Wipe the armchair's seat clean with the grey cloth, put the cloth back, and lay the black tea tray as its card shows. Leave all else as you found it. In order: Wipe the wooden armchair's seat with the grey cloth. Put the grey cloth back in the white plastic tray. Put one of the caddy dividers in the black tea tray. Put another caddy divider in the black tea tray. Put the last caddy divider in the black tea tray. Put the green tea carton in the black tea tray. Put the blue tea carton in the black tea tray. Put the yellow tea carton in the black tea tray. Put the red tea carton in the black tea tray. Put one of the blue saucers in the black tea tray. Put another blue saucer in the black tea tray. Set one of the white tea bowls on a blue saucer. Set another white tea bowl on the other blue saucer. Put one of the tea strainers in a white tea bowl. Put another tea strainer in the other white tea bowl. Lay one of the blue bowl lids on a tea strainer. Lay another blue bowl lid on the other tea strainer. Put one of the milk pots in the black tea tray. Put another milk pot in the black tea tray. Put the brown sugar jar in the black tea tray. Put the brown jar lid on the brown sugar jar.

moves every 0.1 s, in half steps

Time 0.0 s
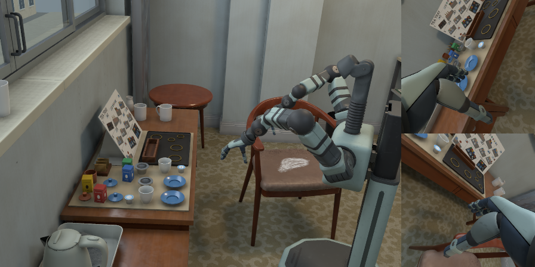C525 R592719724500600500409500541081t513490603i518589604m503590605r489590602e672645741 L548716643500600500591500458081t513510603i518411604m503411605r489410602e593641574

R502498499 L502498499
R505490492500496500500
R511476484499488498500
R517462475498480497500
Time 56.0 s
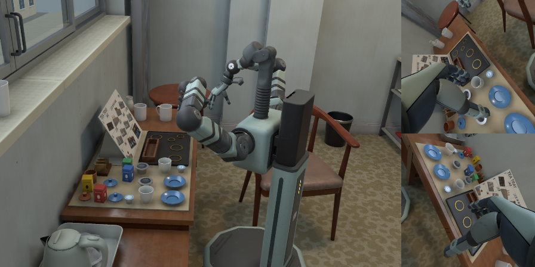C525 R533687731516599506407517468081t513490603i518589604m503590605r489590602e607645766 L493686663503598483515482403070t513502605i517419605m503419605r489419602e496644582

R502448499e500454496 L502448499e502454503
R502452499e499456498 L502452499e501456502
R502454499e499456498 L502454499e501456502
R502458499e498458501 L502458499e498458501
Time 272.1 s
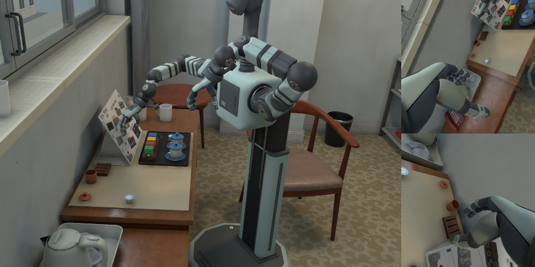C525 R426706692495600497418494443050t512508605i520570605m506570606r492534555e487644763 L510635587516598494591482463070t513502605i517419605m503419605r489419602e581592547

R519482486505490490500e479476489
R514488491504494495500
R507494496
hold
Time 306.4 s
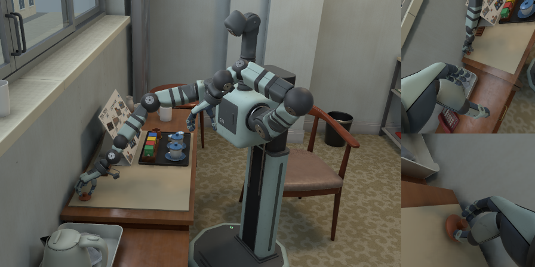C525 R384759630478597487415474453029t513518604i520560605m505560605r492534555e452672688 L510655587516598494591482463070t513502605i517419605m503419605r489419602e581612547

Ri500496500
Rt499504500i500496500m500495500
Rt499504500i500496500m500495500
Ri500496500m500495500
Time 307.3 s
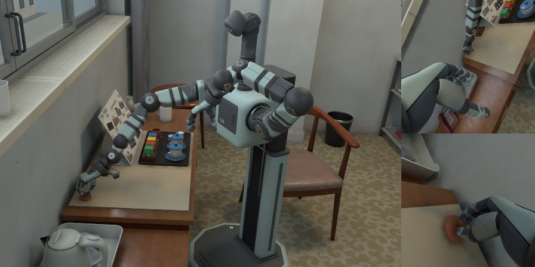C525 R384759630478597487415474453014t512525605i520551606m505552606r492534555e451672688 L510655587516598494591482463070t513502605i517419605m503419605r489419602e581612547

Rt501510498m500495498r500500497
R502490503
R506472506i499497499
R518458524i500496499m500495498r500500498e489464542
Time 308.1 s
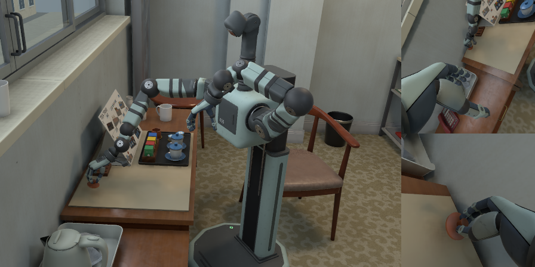C525 R392750642477597487415474453010t513528604i520550605m506550605r492534551e450659707 L510655587516598494591482463070t513502605i517419605m503419605r489419602e581613547

R558472591t500510497m499494498
R556474592i499495499r500501498
R556476592e539482603
R555476595t500509497i499496498m500495498e550492606
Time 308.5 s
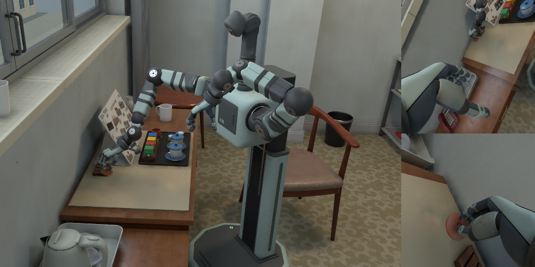C525 R405744663477597488416474453009t513528604i520550605m505549605r492534548e456652728 L510655587516598494591482463070t513502605i517419605m503419605r489419602e581613547

R554476596t500510497i499496498r500501499e564500609
R550478594t500509497e578508612
R548478591t500510497e597530609
R544482588t500507498i499498500m500496499r499501500e619560610
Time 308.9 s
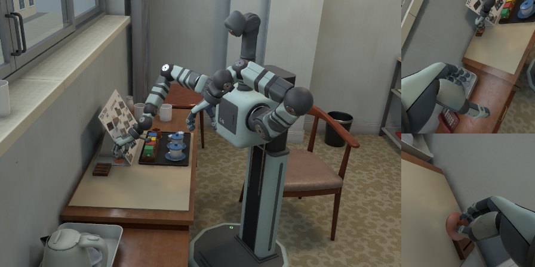C525 R413739681477596488416474453009t513528604i520550605m505549605r492535547e472654752 L510654587516598494591482463070t513502605i517419605m503419605r489419602e581612547

R541488573499500498500e637600593
R537486569e633598565
R537488578i500497499m500496498
R542486592
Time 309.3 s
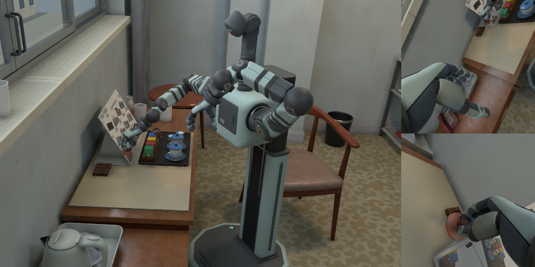C525 R421736697477596487416474453010t513528604i519550605m505550606r491536547e500673768 L510655587516598494591482463070t513502605i517419605m503419605r489419602e581613547

R542486601
R543486605
R540488605
R538490601
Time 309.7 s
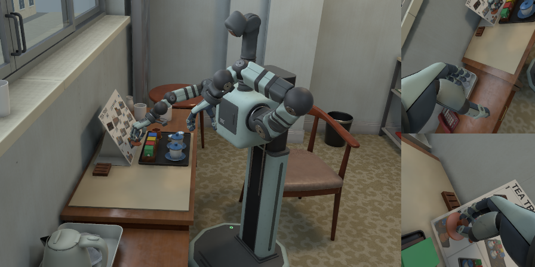C525 R429734719477597488415474453010t513528604i520550605m505550605r491536547e522677771 L510655587516598494591482463070t513502605i517419605m503419605r489419602e581613547

R536494602
R536496602e557490497
R535496604e547490496
R535498604
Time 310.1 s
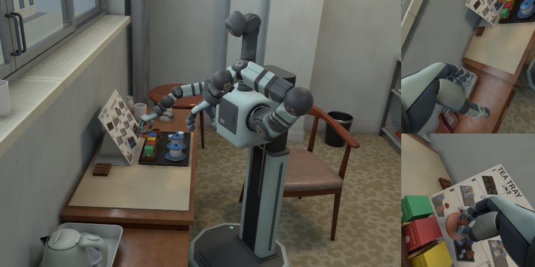C525 R437733743477597488415474454010t513528604i520550605m505550605r491536547e534675770 L510655587516598494591482463070t513502605i517419605m503419605r489419602e581613547

R534502606
R534504606
R533508605
R530512604
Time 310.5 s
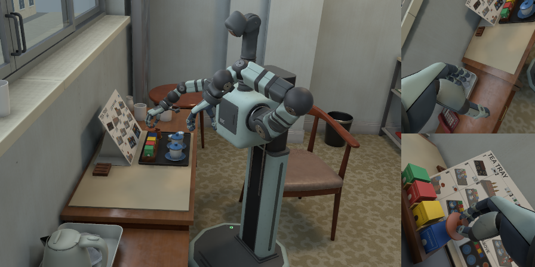C525 R444734766477597488415474453010t513528604i520550605m505550605r491536547e538670771 L510655587516598494591482463070t513502605i517419605m503419605r489419602e581613547

R528518601500500500500
R528524596
R523528578
R514530553
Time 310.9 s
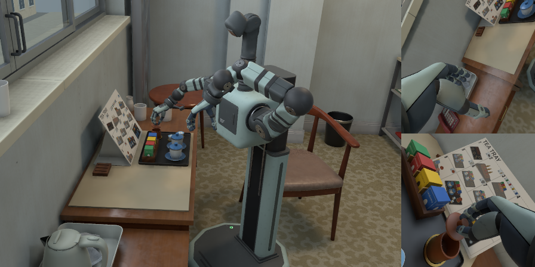C525 R449739785477597487415474453010t513528604i520550605m505550605r491536547e532668772 L510655587516598494591482463070t513502605i517419605m503419605r489419602e581613547

R508524528t500506498
hold
hold
hold
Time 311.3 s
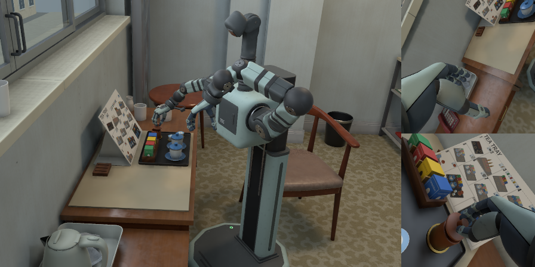C525 R450742789477597487416474453010t513528604i520550605m505550605r491536547e530670772 L510655587516598493591482463070t513502605i517419605m503419605r489419602e581613547

hold
hold
R502500496
hold
R502498496
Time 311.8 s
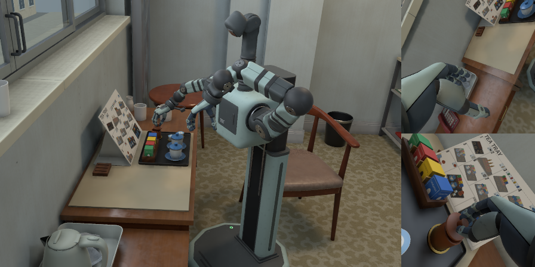C525 R450742788477597488415474453010t513527604i520550605m505550605r491536547e530670772 L510655587516598493591482463070t513502605i517419605m503419605r489419602e581613547

hold
hold
R490502506504500481500
R480506510508500464500
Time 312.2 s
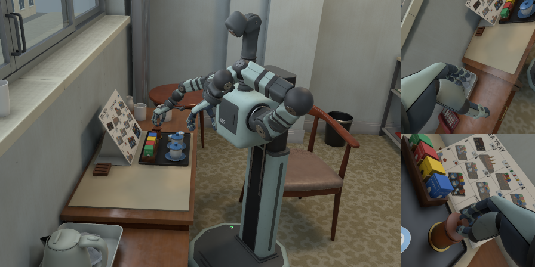C525 R449743789485598489414482453010t513527604i520550605m505550605r491536547e528668772 L510655587516598493591482463070t513502605i517419605m503419605r489419602e581613547

R480516506507498470500
R494524502
R503516501
R504504500
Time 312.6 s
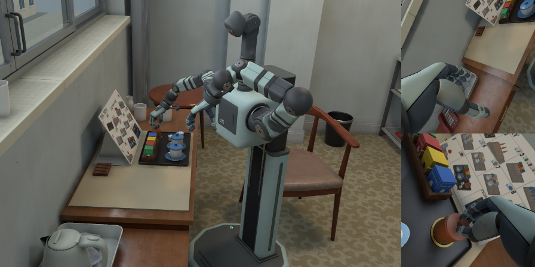C525 R447747790495599491413491452010t513527604i520550605m505549605r491536547e518666772 L509655587516598494591482463070t513502605i517419605m503419605r489419602e581613547

hold
hold
Rt500505499m500497499
Rt500502500i500499500m500499500
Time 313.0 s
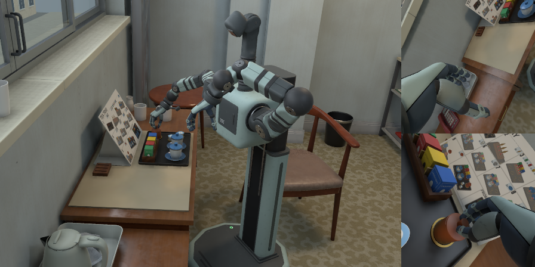C525 R447747790495599491413491452010t512527604i520550605m505549605r491536547e518666772 L510655587516598494591482463070t513502605i517419605m503419605r489419602e581613547

Rt500499500i500501500m500501500
hold
Rt500499500i500501500m500501500
Rt500499500i500501500m500501500
Rt500497500i500503500m500503500
